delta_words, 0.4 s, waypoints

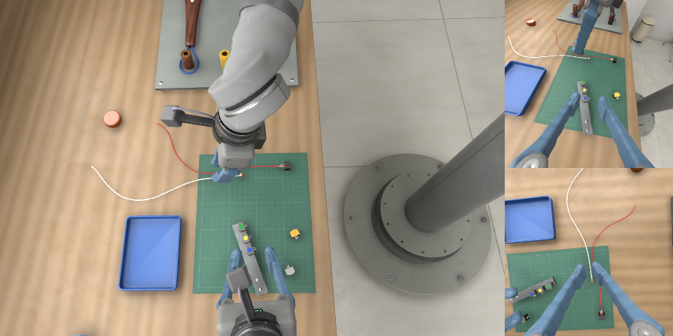R -77 648 261, -24 97 -2, -8 0 100, 14. L -20 645 99, -5 70 71, 100 0 7, 37. Camera 696, -3 93 37, 100 3 0

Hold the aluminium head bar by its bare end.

R right 21 down 19 away 2 tipaway 0 L down 27 near 12 tipaway 0
